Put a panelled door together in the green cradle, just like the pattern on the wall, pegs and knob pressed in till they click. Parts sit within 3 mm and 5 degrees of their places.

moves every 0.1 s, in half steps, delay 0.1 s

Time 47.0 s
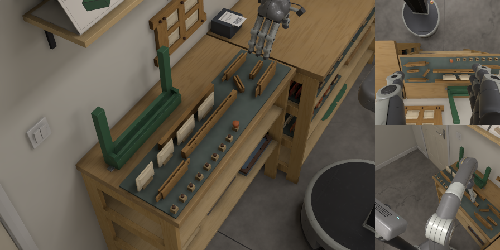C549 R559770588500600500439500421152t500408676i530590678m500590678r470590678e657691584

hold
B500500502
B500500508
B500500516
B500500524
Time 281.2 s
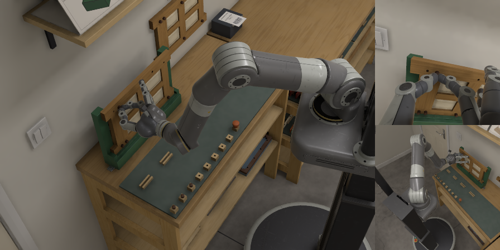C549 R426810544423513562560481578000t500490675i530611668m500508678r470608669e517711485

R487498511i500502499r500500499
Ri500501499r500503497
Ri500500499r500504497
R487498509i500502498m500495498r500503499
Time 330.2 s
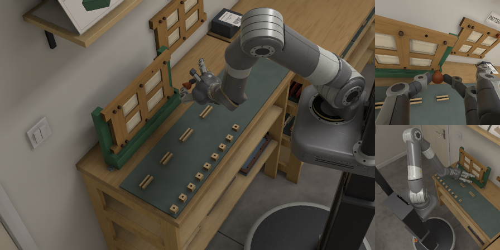C549 R480812575444545569567475570021t500477675i530602674m500521677r470596676e532690489

R444488518516480529500
R448490522516480529500
R450494524516480527500
R454498524514482521500
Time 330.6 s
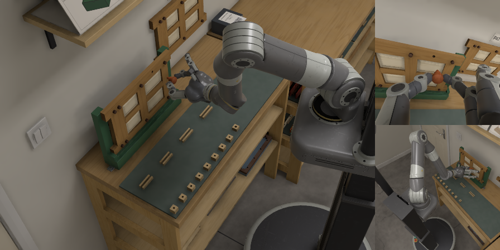C549 R468808579427524564561481577021t500477675i530602674m500521677r470596676e520703492

R460500523511486515500
R468500522507490511500
R478500518504494506500
R487500511
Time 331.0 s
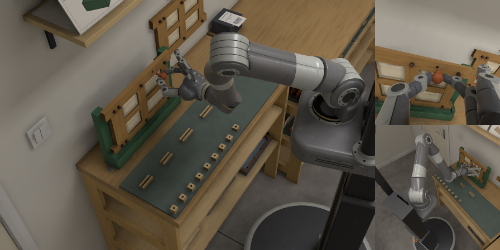C549 R461808583420514559556481581021t500477675i530602674m500521677r470596676e514711496

R494500506
R498500502
hold
hold
R498500502
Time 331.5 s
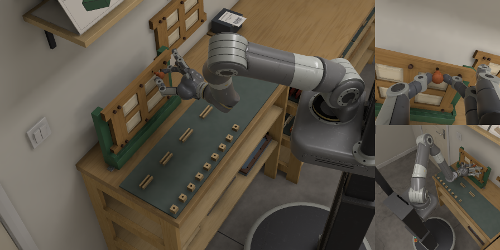C549 R460808584420514559556481581021t500477675i530602674m500521677r470596676e514711497

R496500502e498506496
R494500504
R492498505
R491498507
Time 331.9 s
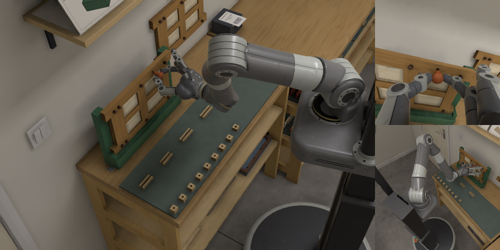C549 R458808584420514559556481581021t500477675i530602674m500521677r470596676e513712496

R492500505
R494500504
R496500502
hold
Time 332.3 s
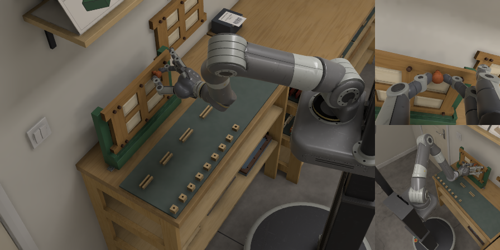C549 R457808585420514559556481581021t500477675i530602674m500521677r470596676e513712497

hold
R498500504
R494500506
R491498507
R491498507
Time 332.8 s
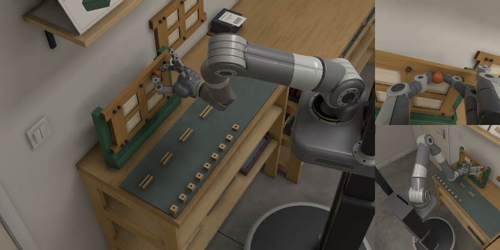C549 R456808586420514559556481581021t500477675i530602674m500521677r470596676e513712498

R494498506
R494500506
hold
hold
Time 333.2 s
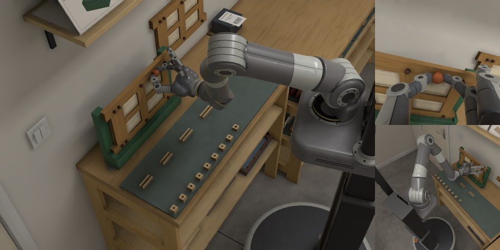C549 R455808587420514559556481581021t500477675i530602674m500521677r470596676e513712498

hold
R500500502
hold
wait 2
R500500500
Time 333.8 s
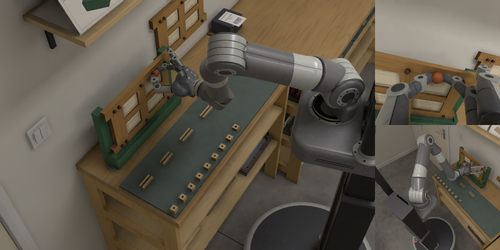C549 R455808587420514559556481581021t500477675i530602674m500521677r470596676e513712498

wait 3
Rt500513496i500505497m500480493r500499500
Rt500504499i500502499m500494498r500499500
Rt500499500i500501500m500501500r500501500
Rt500498500i500499500m500502500r500501500
Rt500497500m500503500
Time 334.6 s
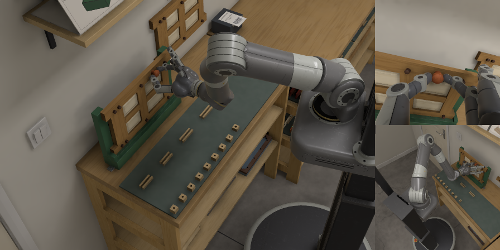C549 R455808586420514559556481581025t500475676i530602674m500523678r470596676e513712498

Rt500496500m500504500r500501499
Rt500493500i500511493m500506500r500515492
Ri500516489r500517490
Rt500496500i500515489r500516490
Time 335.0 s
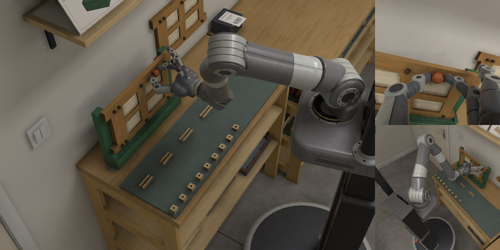C549 R455808587420514559556481581035t500470676i530606671m500528678r470605672e513712498

Ri500513490r500507494
Ri500509493r500508494
R504500500i500506495r500515488
R508498497i500503497
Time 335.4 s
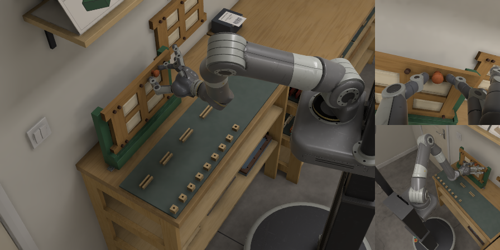C549 R455808587420514559556481581039t500467676i530623659m500530678r470613667e513712498

R519498489r500509492
R530502480t500494500m500506500
R538510471t500490500m500510500r500503497
R545520467
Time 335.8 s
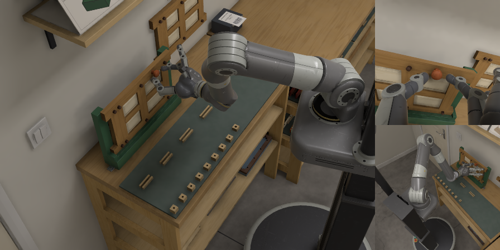C549 R459808584420514559556481581041t500467676i530624657m500531678r470622659e513711497

R551532466
R553538464e484546475
R549540466
R540534471
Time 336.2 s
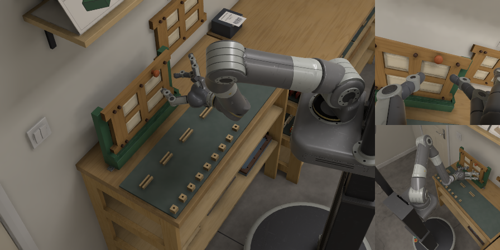C549 R471815576420514558556481581058t500458676i530625657m500540678r470622659e511719491

R530526480
R517516489
R508508495
hold
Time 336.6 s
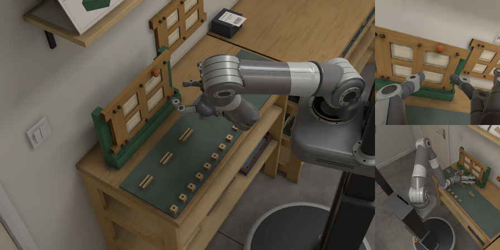C549 R477820572420514559556481581059t500458676i530625657m500540678r470622659e509724489

hold
hold
hold
hold
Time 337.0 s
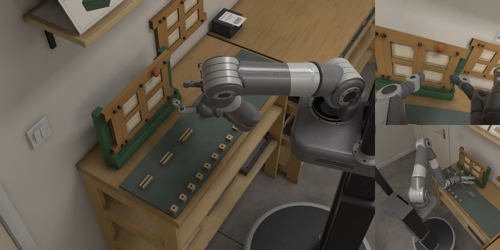C549 R477820572420514559556481581059t500458676i530625657m500540678r470622659e509724489

hold
hold
hold
hold
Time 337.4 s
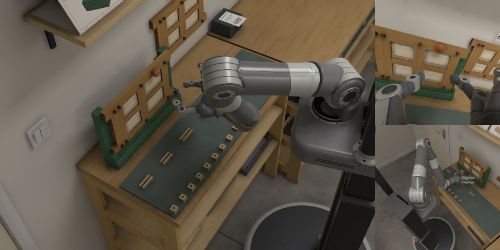C549 R477820572420514559556481581059t500458676i530625657m500540678r470622659e509724489

done
